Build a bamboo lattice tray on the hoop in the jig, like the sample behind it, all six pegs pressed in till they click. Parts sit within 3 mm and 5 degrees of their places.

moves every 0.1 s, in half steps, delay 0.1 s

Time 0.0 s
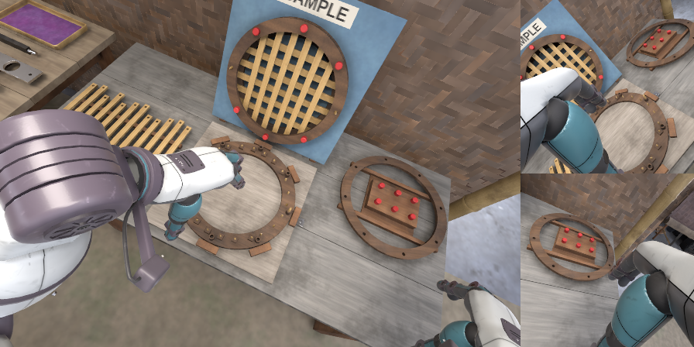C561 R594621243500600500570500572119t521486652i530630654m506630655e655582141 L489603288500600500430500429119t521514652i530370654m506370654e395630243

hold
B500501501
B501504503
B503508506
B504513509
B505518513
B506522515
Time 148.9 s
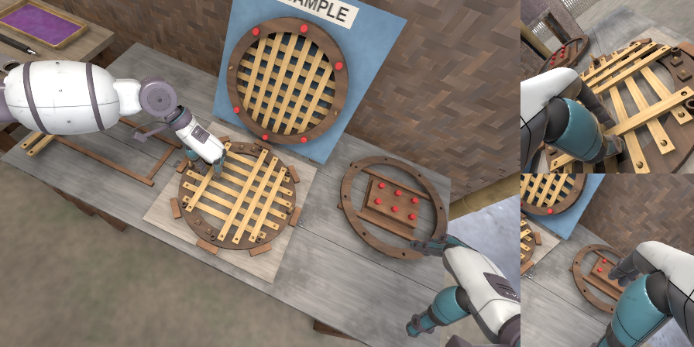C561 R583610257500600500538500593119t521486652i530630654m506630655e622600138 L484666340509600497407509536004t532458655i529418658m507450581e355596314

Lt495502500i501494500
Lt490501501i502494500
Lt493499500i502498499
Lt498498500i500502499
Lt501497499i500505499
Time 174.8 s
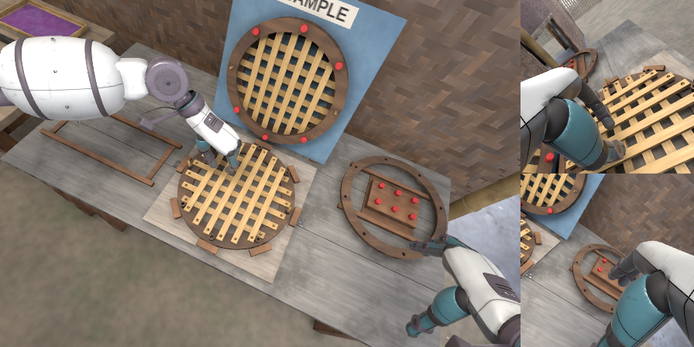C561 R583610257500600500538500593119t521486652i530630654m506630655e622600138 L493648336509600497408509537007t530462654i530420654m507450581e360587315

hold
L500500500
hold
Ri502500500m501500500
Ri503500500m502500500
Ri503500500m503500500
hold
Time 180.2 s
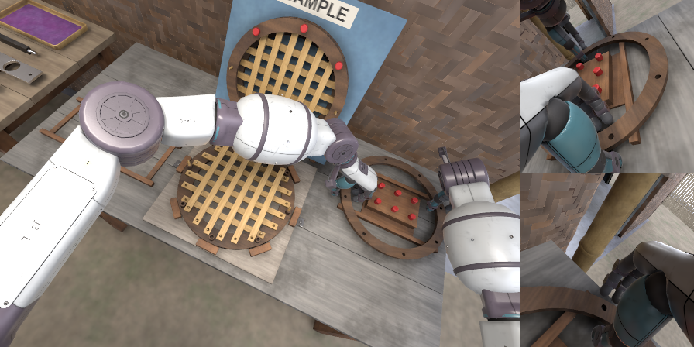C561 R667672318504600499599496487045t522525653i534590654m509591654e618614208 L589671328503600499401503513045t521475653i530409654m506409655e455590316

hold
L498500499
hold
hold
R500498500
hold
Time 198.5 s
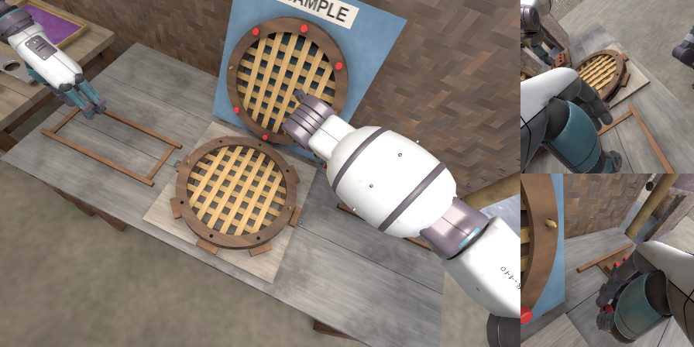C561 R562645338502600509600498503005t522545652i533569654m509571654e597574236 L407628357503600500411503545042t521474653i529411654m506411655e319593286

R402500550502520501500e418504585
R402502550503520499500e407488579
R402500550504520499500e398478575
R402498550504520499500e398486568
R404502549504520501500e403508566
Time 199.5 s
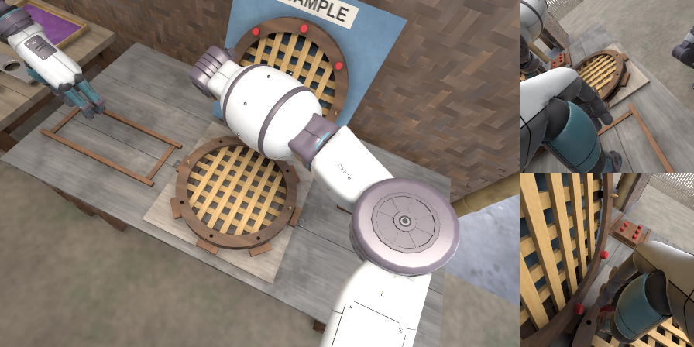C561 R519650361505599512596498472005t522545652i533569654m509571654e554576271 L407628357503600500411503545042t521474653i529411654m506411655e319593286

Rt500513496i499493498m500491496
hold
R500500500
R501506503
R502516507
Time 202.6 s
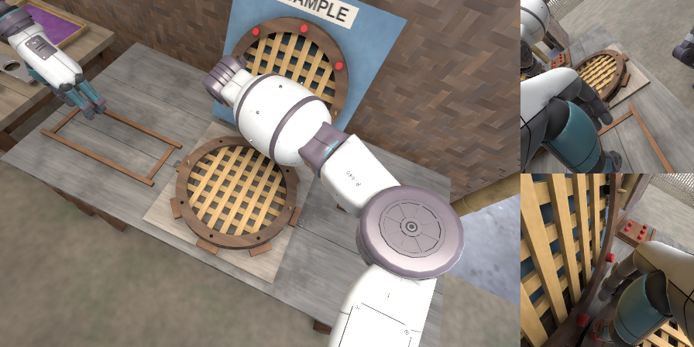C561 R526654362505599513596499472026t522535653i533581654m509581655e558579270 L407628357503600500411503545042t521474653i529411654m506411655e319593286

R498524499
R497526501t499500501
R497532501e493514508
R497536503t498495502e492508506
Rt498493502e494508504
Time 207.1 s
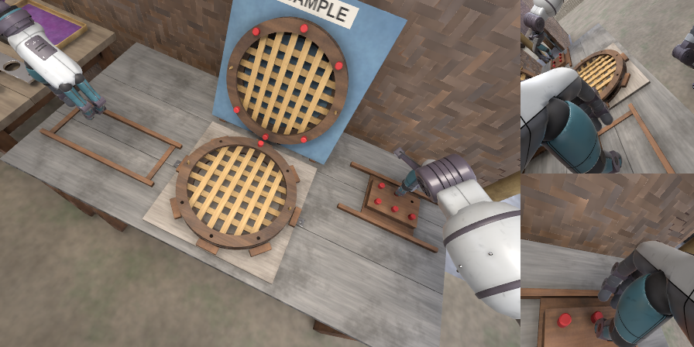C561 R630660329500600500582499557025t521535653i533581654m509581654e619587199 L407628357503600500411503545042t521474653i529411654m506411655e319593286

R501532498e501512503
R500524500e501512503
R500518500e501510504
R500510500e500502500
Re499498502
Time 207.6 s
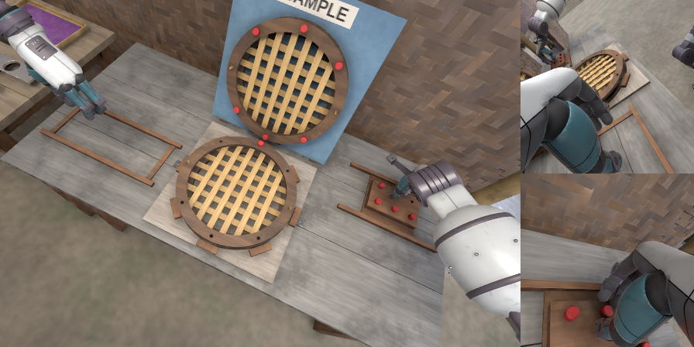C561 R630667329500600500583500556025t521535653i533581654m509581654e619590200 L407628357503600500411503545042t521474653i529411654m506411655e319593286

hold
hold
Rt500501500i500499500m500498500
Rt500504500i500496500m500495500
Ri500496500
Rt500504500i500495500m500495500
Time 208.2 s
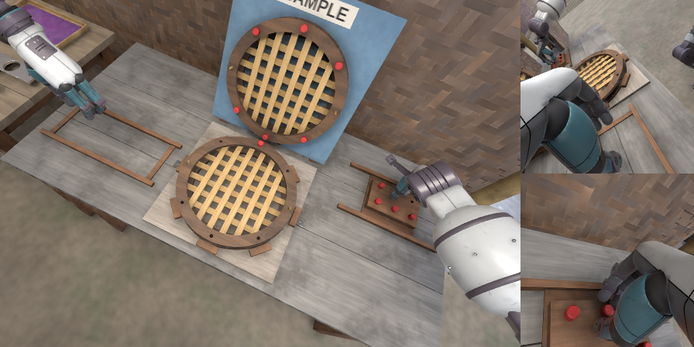C561 R630667329500600501583499556022t522536653i533580654m509579654e619589200 L407628357503600500411503545042t521474653i529411654m506411655e319593286

Rt500504500i500495500m500495500
Rt500504500i500495500m500495500
Rt500504500i500495500m500495500
Rt500499500i500495500m500500499
Ri500495500m500501499
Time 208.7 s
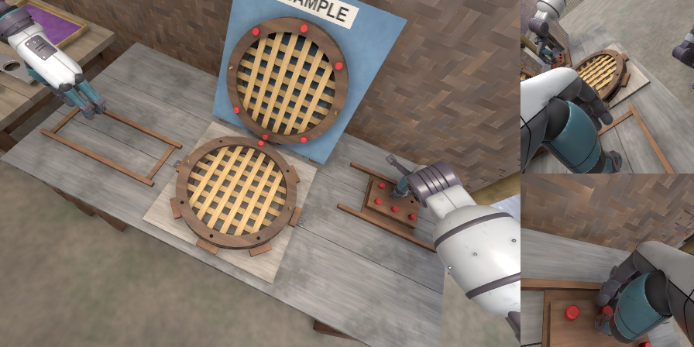C561 R630667329500600501583499556011t522541653i534572655m509572655e619589200 L407628357503600500411503545042t521474653i529411654m506411655e319593286

Rt500505499i500498500m500496499
Rt501515496i499496498m500492498
Rt502520494i498494497m499490497
Rt501518494
Rt501517495i499493497m499490496
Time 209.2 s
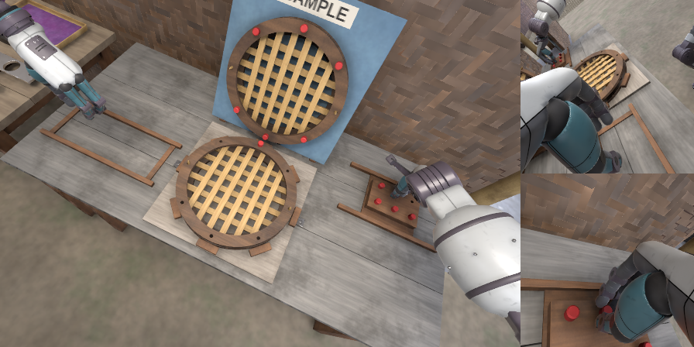C561 R630667329500600501583499556007t522543653i534570655m509571655e619589200 L407628357503600500411503545042t521474653i529411654m506411655e319593286

Rt501516495i499492497
hold
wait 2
R500498500
R500482500
R500464500
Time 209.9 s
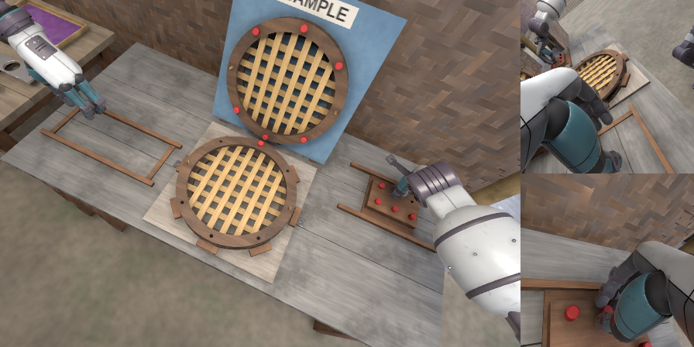C561 R630667329500600501583499557006t522544653i534569654m509571655e619589200 L407628357503600500411503545042t521474653i529411654m506411655e319593286

R497446501
R492436499
R471428499e494466500
R446428499498502499500
R416448500498504499500t502517495m499489495
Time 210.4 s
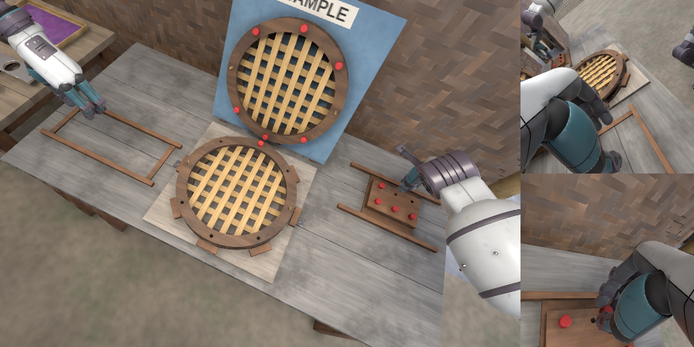C561 R628654329500600501583499556006t522544653i534569654m509571655e619585199 L407628357503600500411503545042t521474653i529411654m506411655e319593286

R397476501t502519494i498492497m499488494e488480524
R389494500497504501500t502521493i498491497m499486493e484478531
R388496502499504502500t502522492i497490496e482480536
R387498504499506502500e480484542
R387496506e476482549
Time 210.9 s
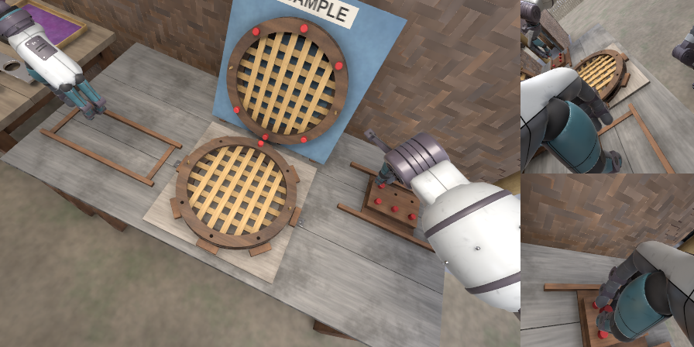C561 R603646329500600501584499554006t522544653i534569654m509571655e616579204 L407628357503600500411503545042t521474653i529411654m506411655e319593286

R388498510497504501500t502519494i498491497e469478557
R388496516498504499500t502522492i498490496e465480562
R388498521e459480569
R391500526497502501500m499486493e456486572
R393500531499502502500e451486575
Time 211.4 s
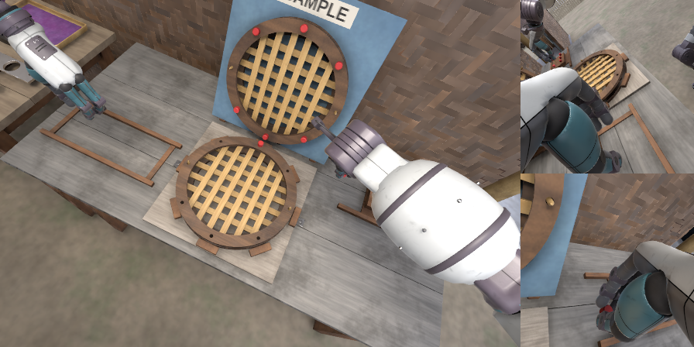C561 R574645332501600500586499551006t522544653i533569654m508571655e608574219 L407628357503600500411503545042t521474653i529411654m506411655e319593286

R392500535e446490577
R394500537500502500500e439490579
R395500538e435492578
R395500540500502500500e432492575
R395500538500502500500e428496574
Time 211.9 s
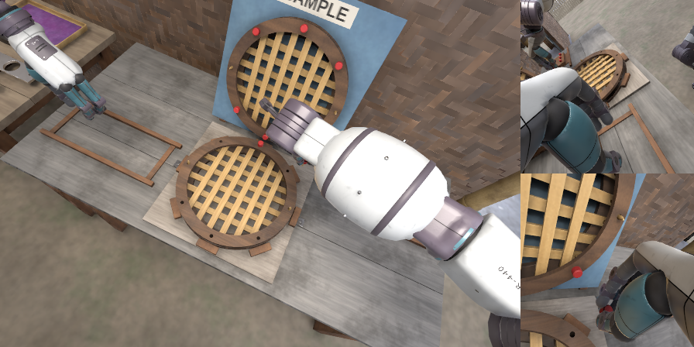C561 R546645341500600500587500549005t522544653i533569654m508571655e594571239 L407628357503600500411503545042t521474653i529411654m506411655e319593286

R394502537500502500500e425496570
R395500538e421500569
R395500540502502501500e421500563
R395500538e415504563
R394500537502502501500e412502558
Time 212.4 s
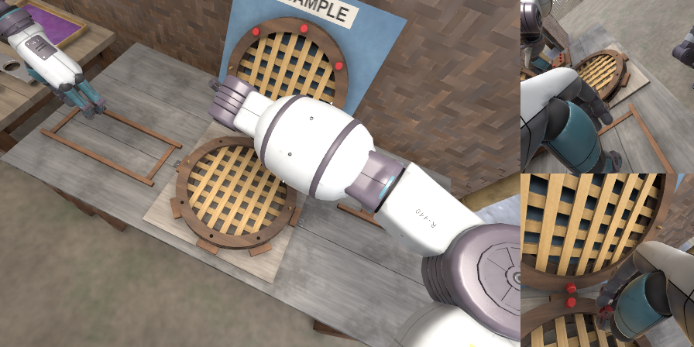C561 R520646352500600500588500547005t522544653i533569654m508571655e574570257 L407628357503600500411503545042t521474653i529411654m506411655e319593286

R394502537500502500500e408508557
R400508535500502500500e410510551
R410516532500502500500t501521492m500485492
R443530522502502501500
R476538509
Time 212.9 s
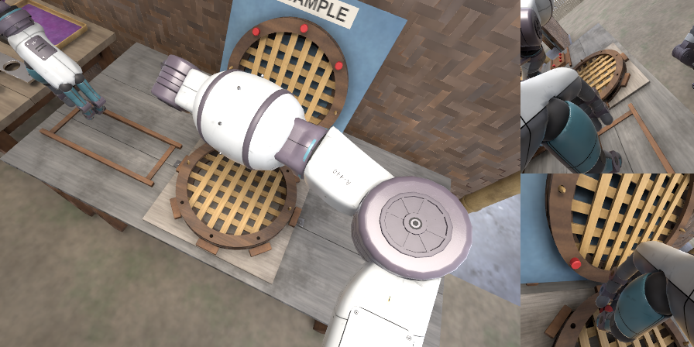C561 R494647361500600499589500545005t522544653i533569654m508571655e552572271 L407628357503600500411503545042t521474653i529411654m506411655e319593286

R499530502
Rt500516495i499494498m499488494
Rt500515495i499495498m499489494
hold
R497500501
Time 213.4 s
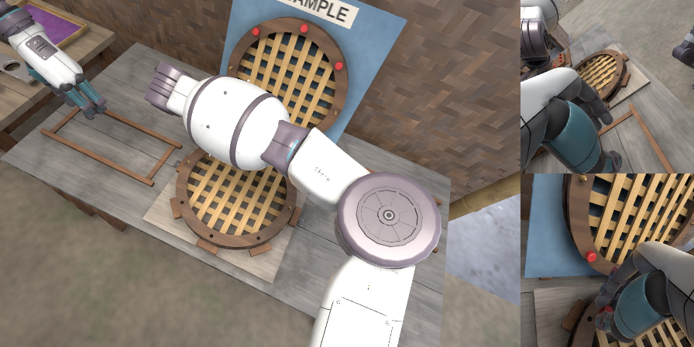C561 R491652362500600500589500545006t522543653i534569654m510571655e549576273 L407628357503600500411503545042t521474653i529411654m506411655e319593286

R496504505
R491508510
R491514508
R497516503
R502516501e497500501
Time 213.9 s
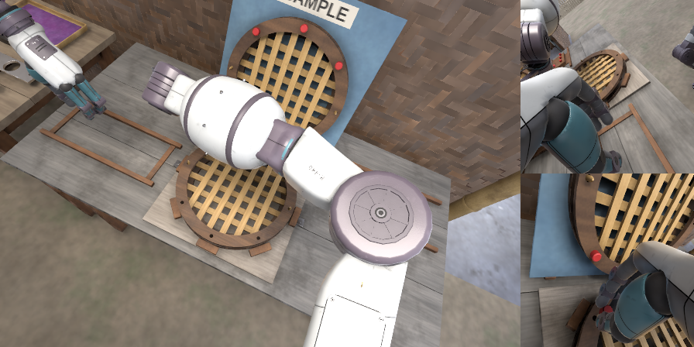C561 R489654364500600500589500545006t522543653i534569654m510571654e547577274 L407628357503600500411503545042t521474653i529411654m506411655e319593286

R502514501e495500503
R500512500
R500514500
R500508500
hold
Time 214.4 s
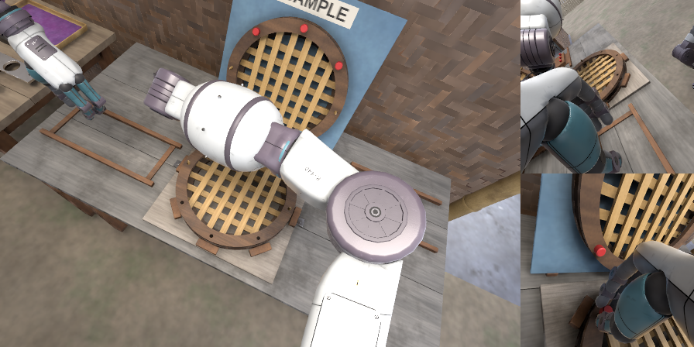C561 R489658364500600500589500545006t522543653i534569654m510571654e547579275 L407628357503600500411503545042t521474653i529411654m506411655e319593286

hold
hold
R500504500t500508498i499497499m499494497
R500510500t499500500i500499500m500499500
R500510500t500499500i500501500m500501500
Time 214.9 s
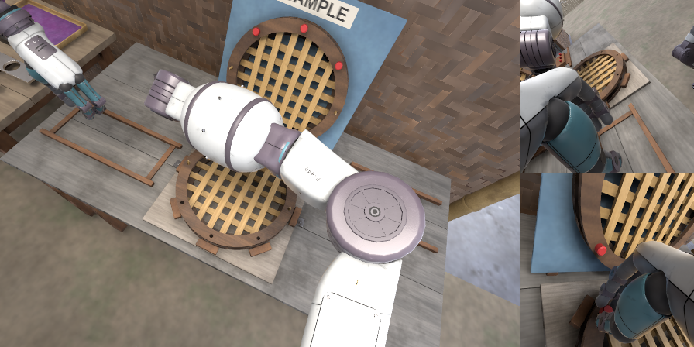C561 R489658364500600500589500545007t522543653i534569654m509571654e547579275 L407628357503600500411503545042t521474653i529411654m506411655e319593286

R500506500
Rt500500499i500501500m500501500
Rt500500499i500502500m500501500
R500494500t500496500i500506500m500505500
R500484500t500492500i500511500m500510499
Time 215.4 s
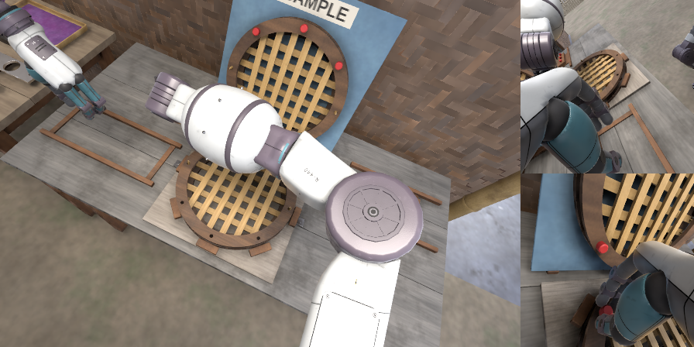C561 R489660364500600500589500545012t522540653i534572654m509574655e547580275 L407628357503600500411503545042t521474653i529411654m506411655e319593286

R505476504t500493500i500509500
R511476506t500498500i500504500m500504500
R522482509m500500501
R530490512
R530498512m500499500
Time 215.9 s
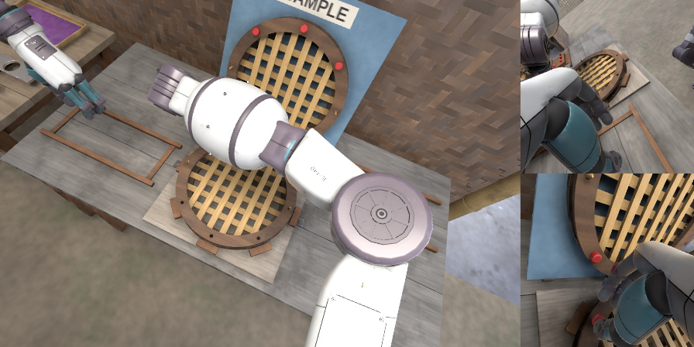C561 R492655365500600500589500545026t521535653i534581654m509582655e548578274 L407628357503600500411503545042t521474653i529411654m506411655e319593286

R522504509e507500498
R511512506e503500499
R504518501
R498522499
R498526499
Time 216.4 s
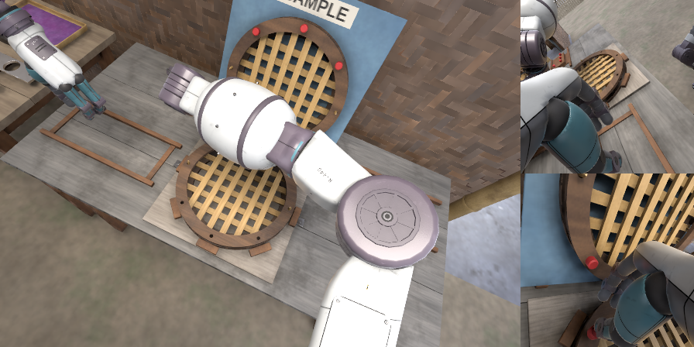C561 R496656367500600500589500545024t522537652i534581654m509581654e550578273 L407628357503600500411503545042t521474653i529411654m506411655e319593286

R496534499t499497501
R496536499t499495502
R496530499t499494502
Rt500492503
Rt500490503
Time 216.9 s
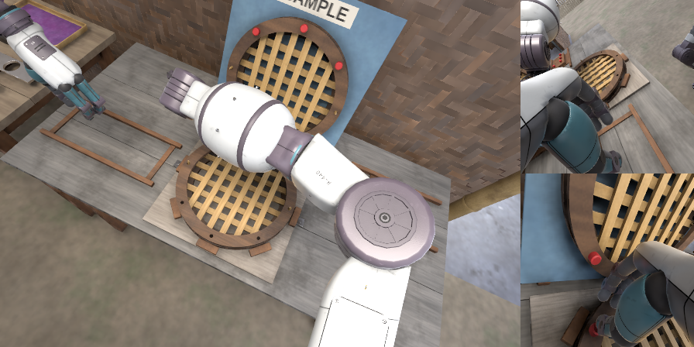C561 R495659366499600501589501545020t521541652i534581654m509581654e551580274 L407628357503600500411503545042t521474653i529411654m506411655e319593286

Rt500489503
R500524500t500488503
R500512500t500487503
R502496501t500486503
R502472501t500487502e497478495
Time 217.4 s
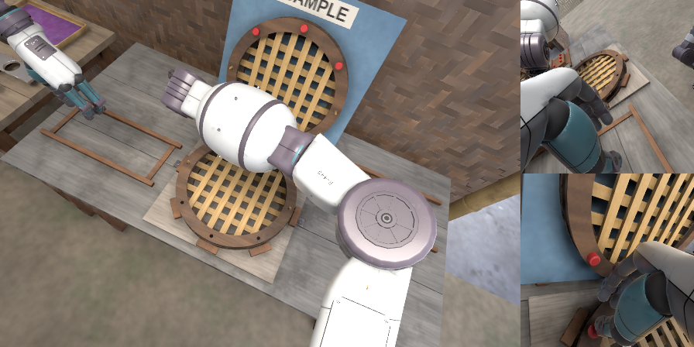C561 R496658367499600500589501545023t522538653i534581654m509581654e551580274 L407628357503600500411503545042t521474653i529411654m506411655e319593286

R510452495t500491501e504464489
R540446479t500504499
R576464466500498500500t500508498
R599482458e590484449
R609496455498498499500t500504499e589486445
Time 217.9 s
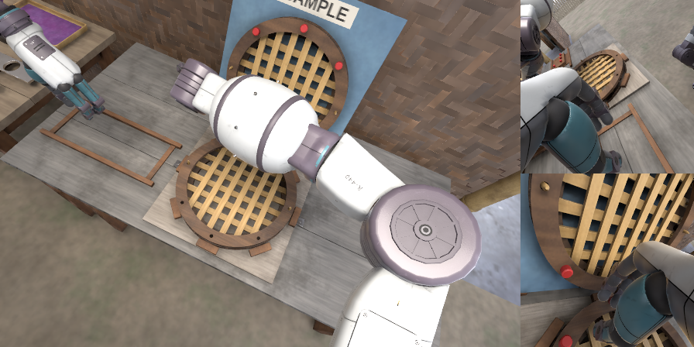C561 R506648362500600501589500546028t521532654i534581654m509581654e558574269 L407628357503600500411503545042t521474653i529411654m506411655e319593286

R608500453498498499500e591492439
R605500454498496499500e588492434
R605498454e585496431
R606500452e580496429
R606502452499498502500e579502424
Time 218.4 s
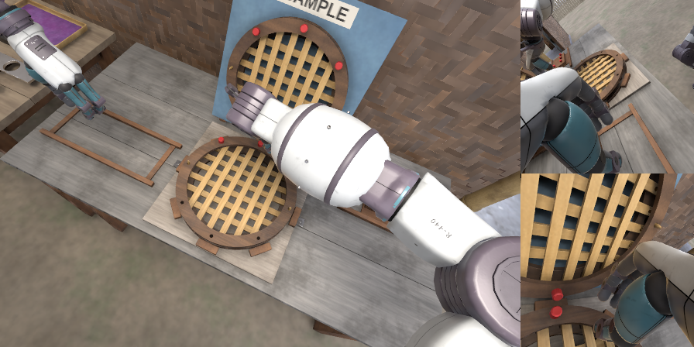C561 R534648350500600500588500548026t522535653i534581654m509581654e581571252 L407628357503600500411503545042t521474653i529411654m506411655e319593286

R605500454e576504421
R608500453498498499500e569506421
R608498453498498499500e564504420
R607500455e562512417
R607500455500498500500e559514414
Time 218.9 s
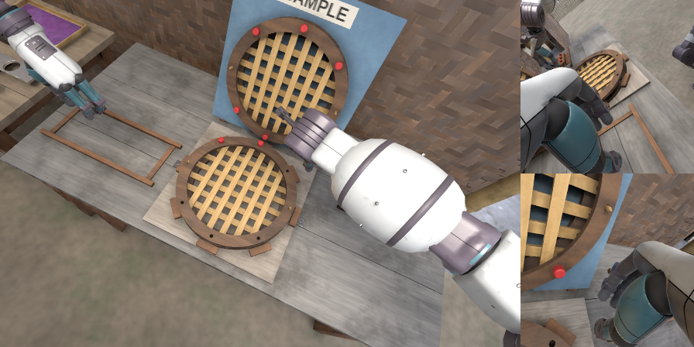C561 R561648337500600500587500550026t522535653i534581654m509581654e600572232 L407628357503600500411503545042t521474653i529411654m506411655e319593286

R607502455500496500500e552514416
R608500457e548514415
R608498459500498500500e544516415
R608502459500498500500e539518418
R610502460500496500500e535518419
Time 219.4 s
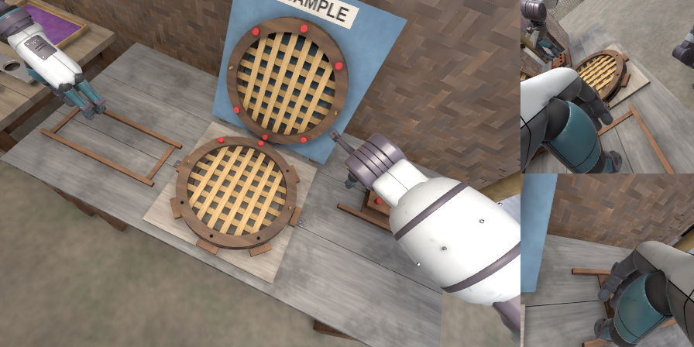C561 R589648326500600500586500552026t522535653i534581654m509581654e613576209 L407628357503600500411503545042t521474653i529411654m506411655e319593286

R609500461500496500500e531522422
R609500461500496500500e526520426
R609502461e522522431
R609502461501496498500e521534433
R609502461e521544435
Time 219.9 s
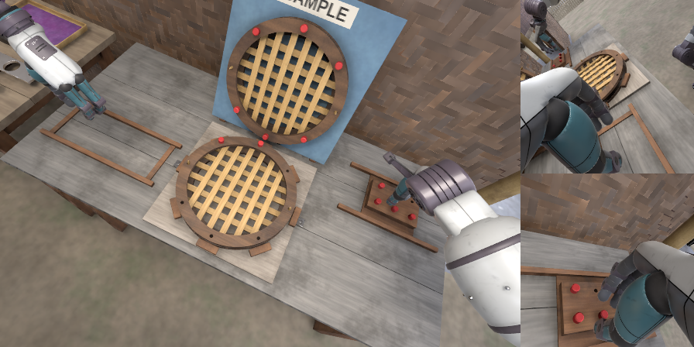C561 R617648316499600500584501555026t522535653i534581654m509581654e620582190 L407628357503600500411503545042t521474653i529411654m506411655e319593286

R605514462500496500500
R590528468
R557540480
R526546491
R504532499
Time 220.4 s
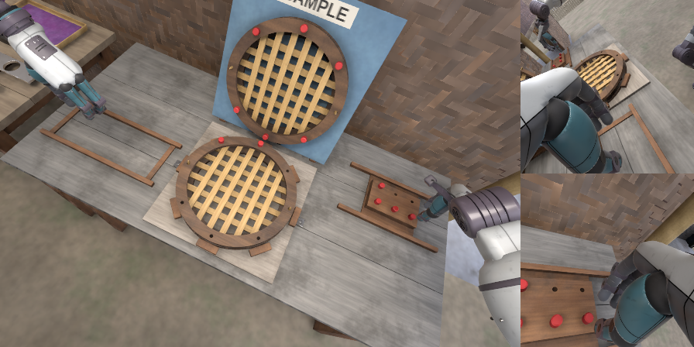C561 R638654308499600500582501557026t522535653i534581654m509581654e624591177 L407628357503600500411503545042t521474653i529411654m506411655e319593286

hold
hold
hold
hold
hold
hold
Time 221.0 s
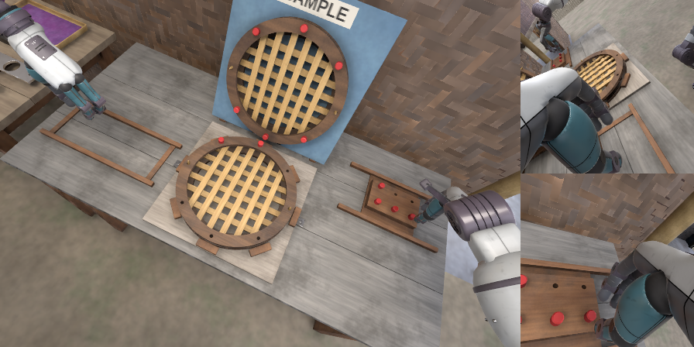C561 R638657308500600500582500557026t522535653i534581654m509581654e624592177 L407628357503600500411503545042t521474653i529411654m506411655e319593286

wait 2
R494506506
R487514513
R490524511e498498512
R496530505
R500532500
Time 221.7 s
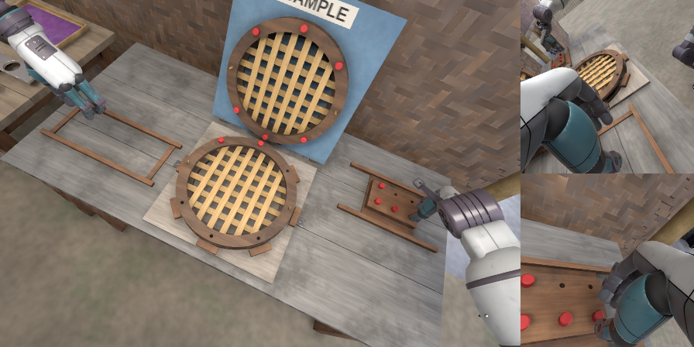C561 R636661310500600500582500557026t522535653i534581654m509581654e624592179 L407628357503600500411503545042t521474653i529411654m506411655e319593286

R501530498
R500524500
R500518500
hold
hold
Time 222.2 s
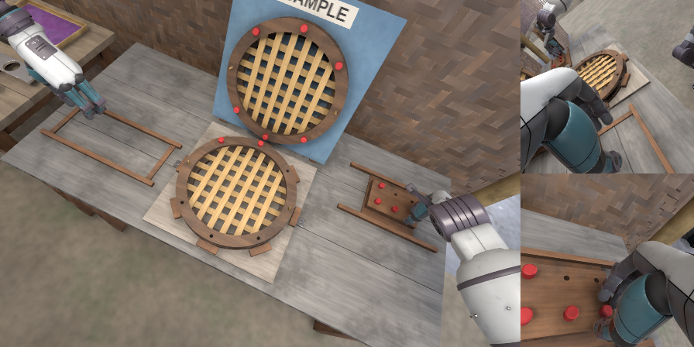C561 R636667310500600500582500557026t522535653i534581654m509581654e624594180 L407628357503600500411503545042t521474653i529411654m506411655e319593286

R500500500
hold
Rt500501500m500498500
Rt500505500i500496500m500495500
hold
Rt500505500i500496500m500495500
Rt500504500i500496500m500495500
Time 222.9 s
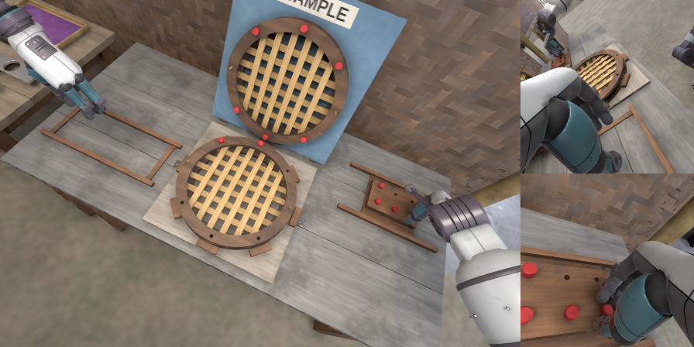C561 R636667310500600500582500557018t522539653i534577654m509577654e624595180 L407628357503600500411503545042t521474653i529411654m506411655e319593286

Rt500504500i500496500m500495500
Rt500504500i500496500m500495500
Rt499500500i500496500m500499500
Rt500501499i499500500m500499499
Rt501510497i499497499m499495498
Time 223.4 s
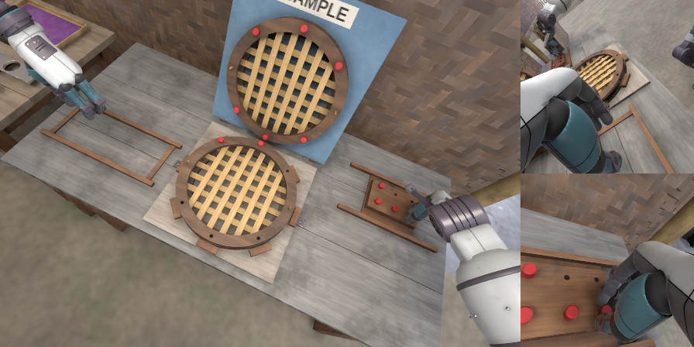C561 R636667310500600500582500557011t522541654i534572655m509572655e624595180 L407628357503600500411503545042t521474653i529411654m506411655e319593286

Rt502519494i499494497m499491496
Rt501517495m499492497
Ri499493498
hold
Ri498492498
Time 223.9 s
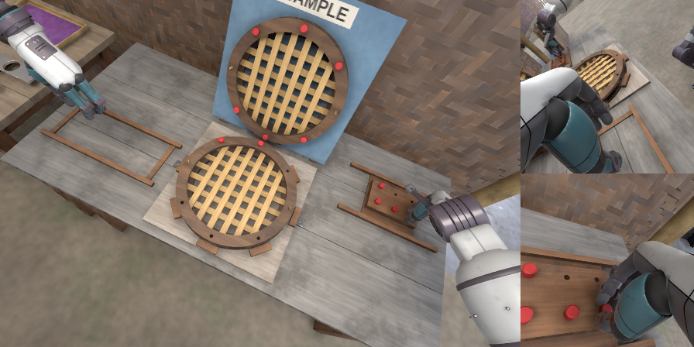C561 R636667310500600500582500557007t522545653i534573654m509571654e624595180 L407628357503600500411503545042t521474653i529411654m506411655e319593286

Ri498492497
hold
hold
R500496500
R500482500
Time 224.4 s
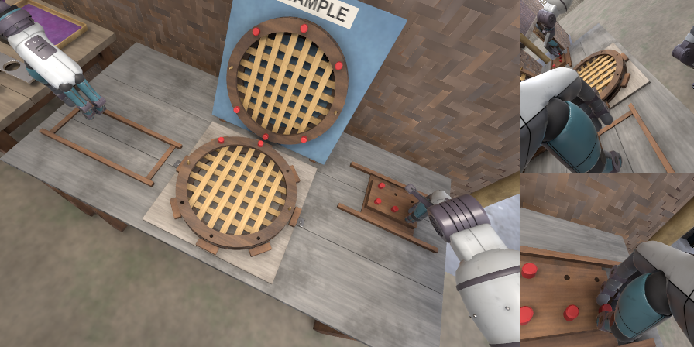C561 R636667310500600500582500557006t522545653i534573654m509570654e624595180 L407628357503600500411503545042t521474653i529411654m506411655e319593286

R500464500
R498446499e497476495
R494436500
R470428501
R443432501
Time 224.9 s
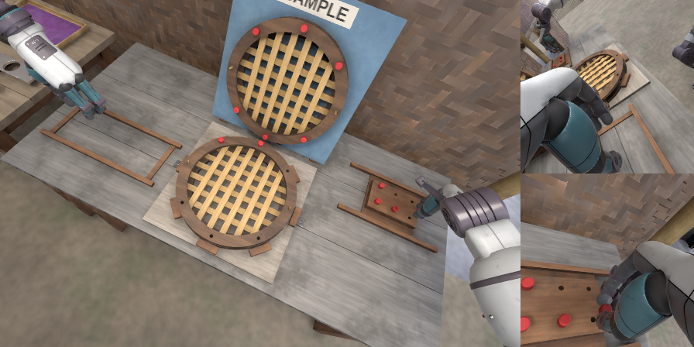C561 R636655310500600500582500557006t522545653i534573654m509570654e624591179 L407628357503600500411503545042t521474653i529411654m506411655e319592286

R413452502t500515495i498492497
R397476501t500517494i498490497m500492496e493478521
R389494500t501520493i498489496m499490495e492476525
R386496501t501521492
R386496501
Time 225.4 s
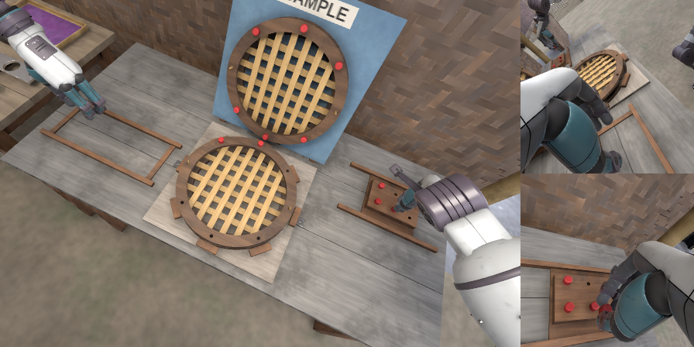C561 R612647310500600501582500557006t522545653i534573654m508570654e623586182 L407628357503600500411503545042t521474653i529411654m506411655e319593286

R388496502e488480544
R387498499e487480546
R387498499e483478553
R387498499e479478560
R388498502e475476564
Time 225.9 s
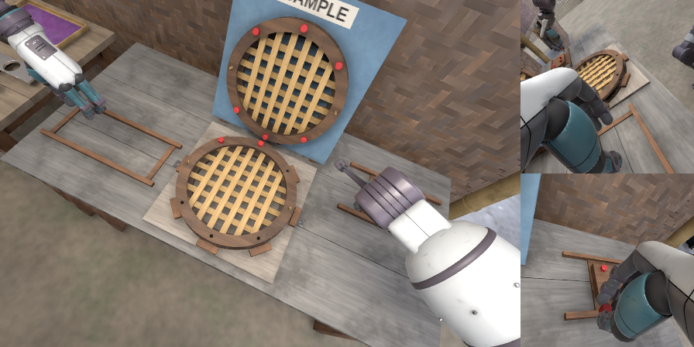C561 R583646310500600500582500557005t522546652i534573654m508570654e620581193 L407628357503600500411503545042t521474653i529411654m506411655e319592286

R388498502e472476567
R388500502e469478570
R386498501t500517494m500492496e464476574
R387500499t500518494m500491496e461480576
R387500499t500517494m500492496e457478576
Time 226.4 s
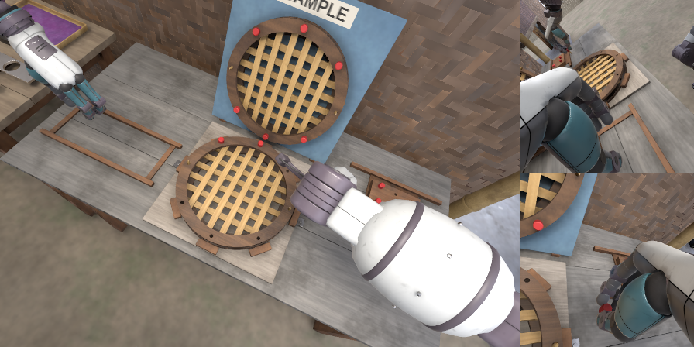C561 R554645310500600500582500557006t522545652i534573654m508570654e612575211 L407628357503600500411503545042t521474653i529411654m506411655e319593286

R389502500t501519493e452482579
R388500502500498500500t501520493i498488496m500491496e445482581
R389500500e438482581
R387500499e434486582
R387500499e428484580
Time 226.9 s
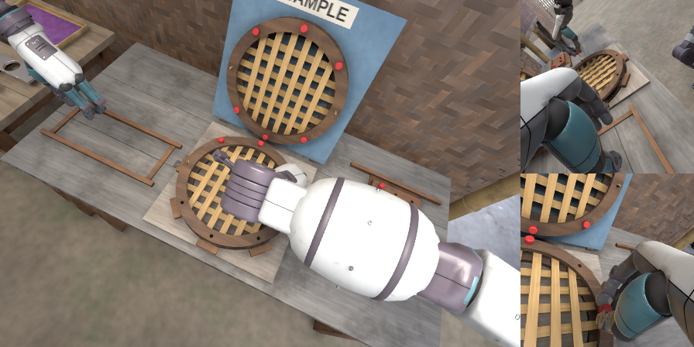C561 R525645310501600500582499557006t522545653i534572654m509570654e599570231 L407628357503600500411503545042t521474653i529411654m506411655e319593286

R389500500e422486578
R389500500e421492576
R387502499e415494574
R387502499e410492570
R388500502e410496566
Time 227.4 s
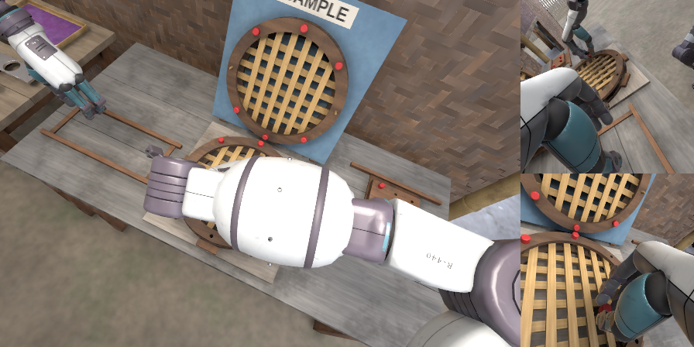C561 R496646310501600500582500557006t522545653i534572654m509570654e579567252 L407628357503600500411503545042t521474653i529411654m506411655e319593286

R389502500e409500561
R393506499e404500555
R404514499e411502547
R437528499
R473540500
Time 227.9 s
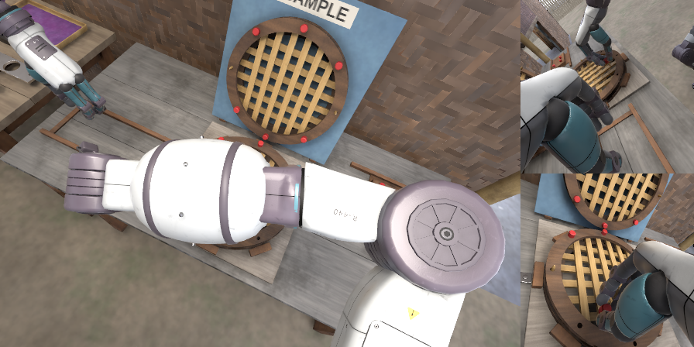C561 R469648310501600500582500557006t522545653i534572654m509570654e556567267 L407628357503600500411503545042t521474653i529411654m506411655e319593286

R496530501
hold
hold
hold
R496502505
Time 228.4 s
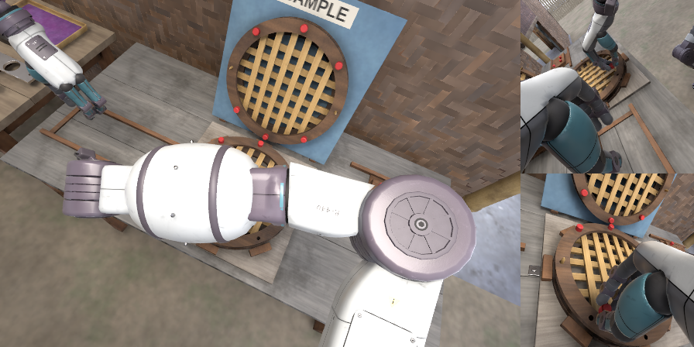C561 R468652310500600500582500557006t522545653i534572654m509570654e552570270 L407628357503600500411503545042t521474653i529411654m506411655e319593286

R495506509
R496510507
R497512503
R498514499
R501516498
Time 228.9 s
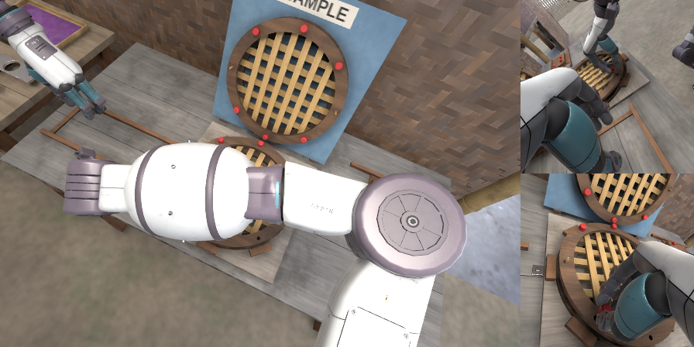C561 R467654312500600500582500557006t522545653i534572654m509570654e551571271 L407628357503600500411503545042t521474653i529411654m506411655e319593286

R500516500
R500514500
R500508500
hold
hold
